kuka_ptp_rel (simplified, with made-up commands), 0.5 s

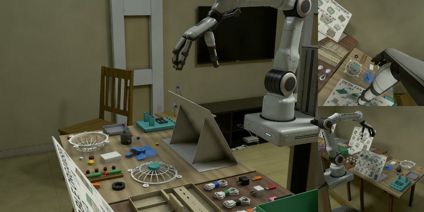R joints -10 -17 109 -24 61 -4, 533 80 439, 0 0 -100, 100 0 0, 136, tips 21 -16 175, 30 148 177, 6 149 178, -18 150 173, -40 147 146. Torso joints 583. Base. Camera 1102 1332 631, -29 -92 -26, -95 31 -1

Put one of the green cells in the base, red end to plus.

GRIP(101.1)
SET_index({index_x -7.5, index_y 0.1, index_z -1.0})
SET_middle({middle_x 3.0, middle_y -87.1, middle_z -60.3})
SET_ring({ring_x 3.0, ring_y -92.4, ring_z -59.5})
SET_little({little_x 10.3, little_y -89.3, little_z -22.2})
